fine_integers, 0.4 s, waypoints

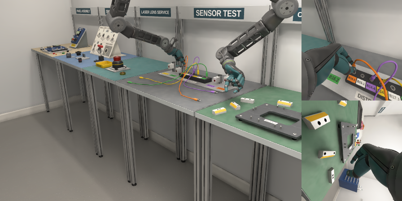R 0 -248 97, -79 17 -59, -22 -98 0, 15, tips 15 26 124, 15 68 125, 7 43 74, -10 40 66. L 485 162 102, 9 -54 -84, -98 -17 1, 1, tips 15 -35 124, 17 -57 127, 7 -45 63, -11 -43 56. Base. Camera -1339 -510 539, 84 43 -34, 44 -90 -6
26,-24827,9691,-27015,2957,13719,1526,1493,2551,12441,1507,6805,12527,667,4349,7415,-972,4017,6609,48518,16172,10244,20686,-17311,6105,62,1544,-3520,12449,1652,-5698,12671,676,-4465,6272,-1074,-4287,5551,0,0,0

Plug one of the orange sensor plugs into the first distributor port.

24,-24834,9702,-27005,2958,13720,1523,1488,2470,12383,1493,6772,12524,662,4359,7437,-974,4017,6619,48791,15610,8638,20543,-16778,6869,0,1739,-4708,12062,1826,-4377,12237,675,-4468,6264,-1027,-4270,5581,12,24,-1
